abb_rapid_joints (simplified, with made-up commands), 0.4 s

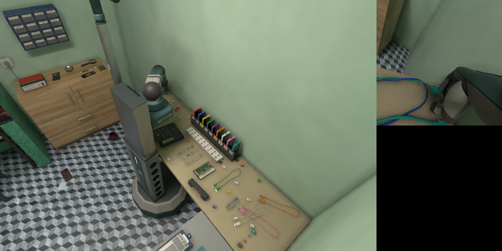R joints -47 96 46 1 -5, 523 520 -5, 5 -3 -100, 62 78 1, 3, tips 19 35 104, 18 60 107, 6 45 63. Torso joints 806. Base. Camera -452 -838 1249, 48 49 -73, 73 -69 1
MoveAbsJ [-47.3,95.7,46.2,0.6,-5.0], v10, fine, tool0;
g_MoveTo 2.9;
Set_thumb [18.7,35.0,104.5];
Set_index [18.1,60.5,106.8];
Set_middle [6.1,45.3,63.3];
Set_torso [806.2];
Set_base [0.0,0.0,0.0];

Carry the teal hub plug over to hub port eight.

MoveAbsJ [-47.3,93.6,49.0,0.3,-5.2], v30, fine, tool0;
g_MoveTo 0.0;
Set_thumb [19.6,48.5,98.1];
Set_index [21.4,45.4,98.6];
Set_middle [6.1,45.3,63.2];
